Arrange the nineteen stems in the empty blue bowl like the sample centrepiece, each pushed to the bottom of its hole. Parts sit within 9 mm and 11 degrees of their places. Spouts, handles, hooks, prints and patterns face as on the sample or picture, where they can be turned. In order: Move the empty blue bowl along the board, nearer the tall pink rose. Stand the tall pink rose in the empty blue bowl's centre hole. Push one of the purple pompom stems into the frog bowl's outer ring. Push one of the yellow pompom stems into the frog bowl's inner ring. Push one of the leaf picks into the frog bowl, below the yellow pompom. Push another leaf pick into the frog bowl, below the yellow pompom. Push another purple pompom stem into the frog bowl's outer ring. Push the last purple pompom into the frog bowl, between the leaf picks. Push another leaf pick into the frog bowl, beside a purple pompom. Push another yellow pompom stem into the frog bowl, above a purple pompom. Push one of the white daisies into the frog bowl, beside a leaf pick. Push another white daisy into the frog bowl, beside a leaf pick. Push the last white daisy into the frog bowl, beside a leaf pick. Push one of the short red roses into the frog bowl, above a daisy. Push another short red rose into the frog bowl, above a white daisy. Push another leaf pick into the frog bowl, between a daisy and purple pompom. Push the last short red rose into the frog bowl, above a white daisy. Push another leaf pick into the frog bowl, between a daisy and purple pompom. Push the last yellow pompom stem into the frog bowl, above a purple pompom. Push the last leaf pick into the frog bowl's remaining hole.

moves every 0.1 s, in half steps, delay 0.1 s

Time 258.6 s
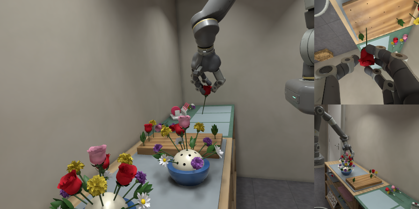C509 R551520481510581557423470556035t500470675i530506677m500529678r470505677e614397423

R497462381503502512500
R496472378506502511500
R491486376506502511500
R485510378503502512500
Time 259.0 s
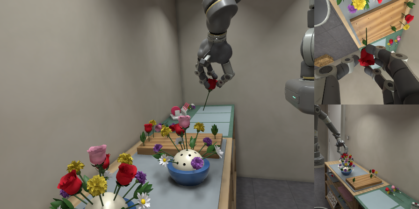C509 R550514455502580560426460555035t500470675i530506677m500529678r470505677e624396425

R485534384503502512500
R480566404503502512500
R477592427502500510500
R479606454500500509500
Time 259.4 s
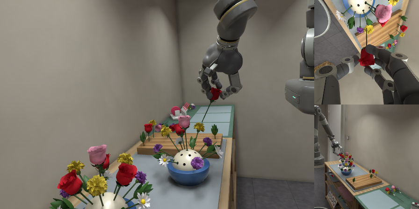C509 R546527434496577563431452554035t500470675i530506677m500529678r470505677e611399410

R482604477500500509500
R487582490499500506500
R490554498498500506500
R496528500
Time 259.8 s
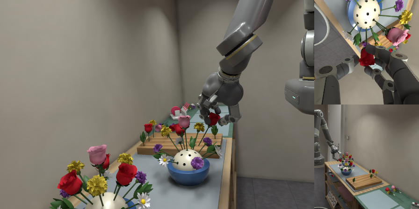C509 R542545430492576564434448554035t500470675i530506677m500529678r470505677e597407397

hold
hold
hold
R496506505
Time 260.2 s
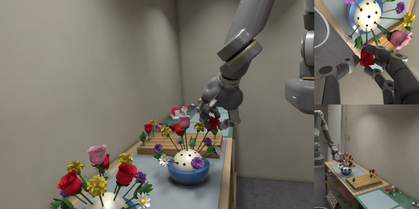C509 R542546430492577564434448554035t500470675i530506677m500529678r470505677e596407396

R493514510
R492514509
R493512506
R494512504
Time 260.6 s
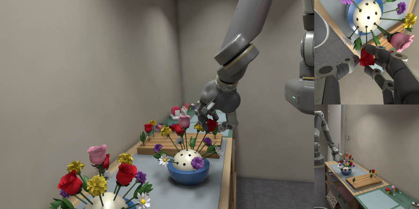C509 R541549432492577564434448554035t500470675i530506677m500529678r470505677e593409395

R494512504
R495512502
R495512502
R492514503
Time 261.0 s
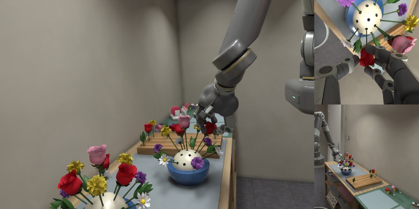C509 R540551433492577564434448554035t500470675i530505677m500528678r470505677e591410393

R489518504
R487520505
R487520505
R489518504
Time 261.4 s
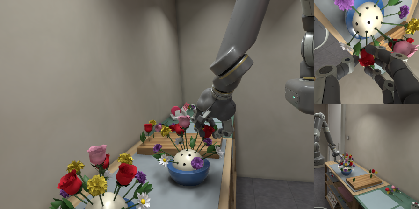C509 R538555434492577564434448554034t500471675i530505677m500528678r470505677e587413391

R489518504
hold
R495508502500498500500
R495506502
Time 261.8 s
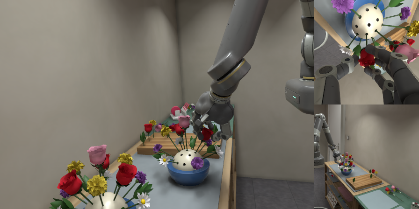C509 R537557434492576564434448554035t500470675i530505677m500529678r470505677e585415390

Rt500510497i500497500m500490498r500497500
Rt500508498i500498500m500492499r500498500
R496502500t500503500i500499500m500497500r500499500
R497502501t500499500i500500499m500500499r500501500
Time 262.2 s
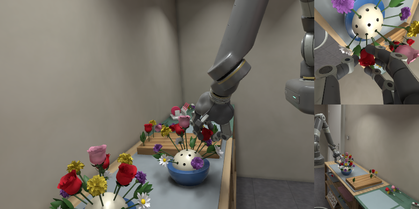C509 R537556434492576564434448554037t500470676i530505677m500530678r470505677e585415390

R497502501t500498500i500502500m500501500r500502500
Rt500497500i500503500m500503500r500504500
Rt500497500i500505500m500504500r500505500
Rt500489500i500520501m500510500r500520501
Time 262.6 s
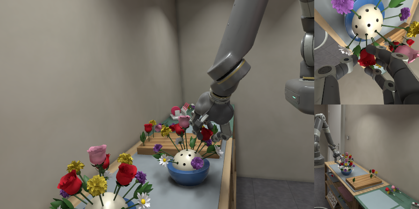C509 R536557434492576564433448554044t500467676i530507677m500534678r470507677e585415390

Rt500489500i500532500m500515499r500530500
Rt500493500i500527500m500511499r500528500
Rt500499500i500515500m500502500r500517500
R503496499t500503500i500504501m500495500r500506501
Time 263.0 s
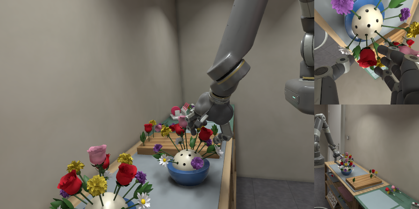C509 R536557434492576564433448554064t500458676i530537677m500546678r470536677e585415390

R508480491m500494500r500501501
R514464487t500502500m500494500
R525450509m500495500
R533446540t500503500i500497500r500496500
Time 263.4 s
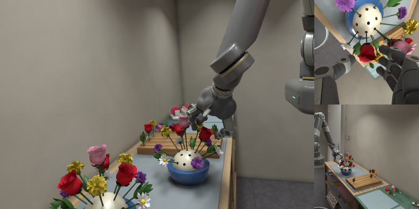C509 R539551432491577564433448553056t500460676i530537678m500539678r470538678e589412392

R532464582500498496500t500501500i500499500m500500501r500500501
R525490613500496491500t500504499i500498500m500499500r500499500
R520508624498494484500t500502500m500497500r500498500
R519516626498490480500t500504499i500498499m500497499
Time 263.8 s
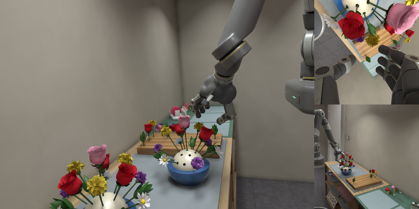C509 R545546455495578562428454552051t500463676i530535678m500537678r470536678e595405406

R525520624497488477500t500508498i500495499m500496499r500495499
R532524623495488476500t500501500i500499500m500499500r500499500
R538528619495486476500t500498501m500499501
R543532617495486476500
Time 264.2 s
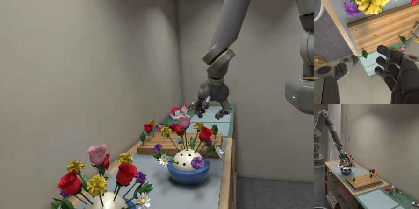C509 R551550479503580560418468547044t500467675i530533678m500534678r470533678e589406412

R547536614495486476500
R545540613495486476500
R537544610494488478500
R526548601495490482500
